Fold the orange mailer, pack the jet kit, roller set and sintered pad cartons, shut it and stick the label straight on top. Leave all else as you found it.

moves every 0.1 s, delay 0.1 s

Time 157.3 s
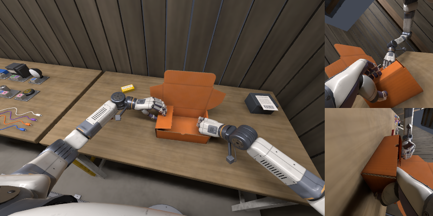C548 R557638347515572568402500521005t512532624i520551625m504552625r488553621l473576609e623600246 L500625355567574490427568511046t515491624i521430626m504429626r488429622l473424609e408605298

L503514502502500519500t501489499i500504499m500502499r500505500l500509500
L503513502502500518500t500491499i499505499m500503499r500501500
L503512502503500518500t500494499i499506499m500504499r500501500l500505500
L503511501503500519500t500494499i500506499m500504499r500502500l500504500
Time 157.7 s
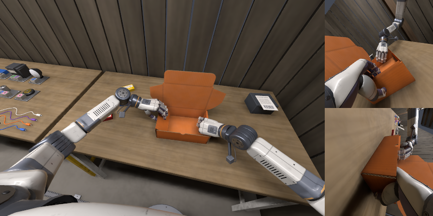C548 R557638347515572568402500521005t512532624i521551625m504552625r488553621l473576609e623600246 L500631356544590494411545513033t515479624i521432625m504431625r488433622l472433609e408599303

L503510501502499519500t500494499i500507499m500504500
L502509501502500517500t500494499i500507499m500504500l500502500
L501509501502500516500t500494499i500508499m500504500r500502499l500502500
L501509501502500517500t500493499i500509498m500504499l500503500
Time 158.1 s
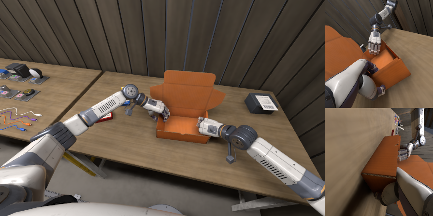C548 R557638347515572568402500521005t512532624i521551625m504552625r488553621l473576609e623600246 L500634356519598497403519514023t516473623i521436625m504435625r488435622l472437609e410594309

L501508501503500517500t501493499i500510498m500505499
L500507501507500510500t501492499i499510498m500505499l500503500e500492506
L499505500513500503500t501491498
L498504500516500499500t500488497i499509498m500504500l500503500
